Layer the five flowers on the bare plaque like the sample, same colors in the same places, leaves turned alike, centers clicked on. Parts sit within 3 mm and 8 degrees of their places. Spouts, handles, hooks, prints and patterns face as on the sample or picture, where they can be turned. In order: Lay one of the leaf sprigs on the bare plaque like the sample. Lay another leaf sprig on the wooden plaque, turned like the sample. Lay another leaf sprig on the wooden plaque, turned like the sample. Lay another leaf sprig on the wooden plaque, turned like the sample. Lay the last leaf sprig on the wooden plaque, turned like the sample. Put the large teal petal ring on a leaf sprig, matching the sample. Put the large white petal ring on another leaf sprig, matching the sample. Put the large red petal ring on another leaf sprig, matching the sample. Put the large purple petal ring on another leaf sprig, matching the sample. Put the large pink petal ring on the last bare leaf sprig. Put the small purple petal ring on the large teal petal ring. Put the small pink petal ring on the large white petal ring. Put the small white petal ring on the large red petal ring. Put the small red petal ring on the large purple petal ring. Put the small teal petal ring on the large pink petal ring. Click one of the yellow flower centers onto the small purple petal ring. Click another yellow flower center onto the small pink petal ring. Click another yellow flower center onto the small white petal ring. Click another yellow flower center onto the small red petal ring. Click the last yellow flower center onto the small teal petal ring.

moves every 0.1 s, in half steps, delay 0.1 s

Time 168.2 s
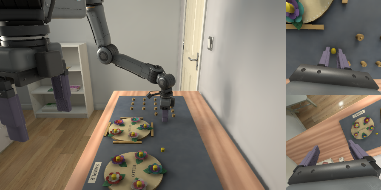C521 R456542324500600500529500596094e391445305 L528628479500600500520500598026e451543512

hold
hold
hold
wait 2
L500494500
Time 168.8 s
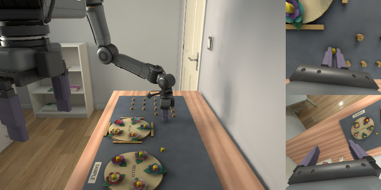C521 R456542324500600500529500596094e391445305 L528628479500600500520500598014e451543512

L500486500
L500476500
L499470499
L489466497
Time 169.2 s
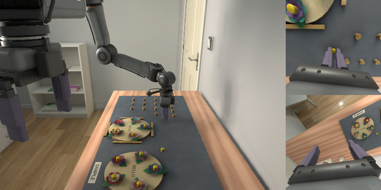C521 R456542324500600500529500596094e391445305 L528624479500600500520500598014e450543512

L475466496
L452474495
L431484492
L413494487
